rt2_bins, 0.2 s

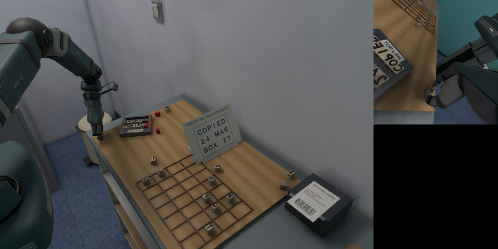R 366 417 37, -5 12 -99, -45 -89 -9, 16, tips 15 25 125, 16 69 126, 6 43 74. Base. Camera 207 -482 655, 43 69 -58, 82 -57 -6

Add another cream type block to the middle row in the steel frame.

0 128 128 128 128 128 128 234 128 130 128 128 126 128 128 128 128 128 128 128
